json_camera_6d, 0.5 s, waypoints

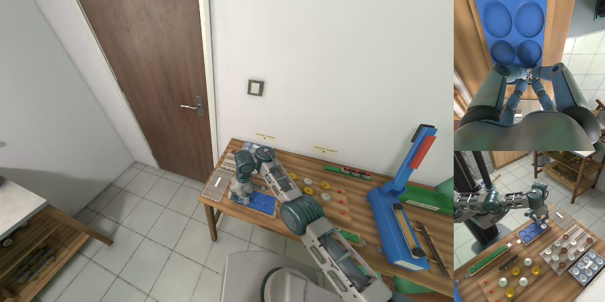R 67 228 750, 0 72 70, -92 28 -29, 19, tips 0 -18 158, 19 0 158, 0 19 157, -19 0 158. Base. Camera 723, 0 -72 -70
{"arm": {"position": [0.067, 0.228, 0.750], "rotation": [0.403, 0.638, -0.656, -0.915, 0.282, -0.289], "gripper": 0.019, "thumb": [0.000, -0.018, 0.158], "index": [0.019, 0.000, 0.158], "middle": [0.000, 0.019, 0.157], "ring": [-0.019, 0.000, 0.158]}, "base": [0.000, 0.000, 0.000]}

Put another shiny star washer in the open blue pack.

{"arm": {"position": [0.067, 0.223, 0.746], "rotation": [0.396, 0.639, -0.659, -0.918, 0.277, -0.283], "gripper": 0.041, "thumb": [0.000, -0.030, 0.157], "index": [0.032, 0.000, 0.157], "middle": [0.000, 0.030, 0.157], "ring": [-0.030, 0.000, 0.157]}, "base": [0.000, 0.000, -0.001]}
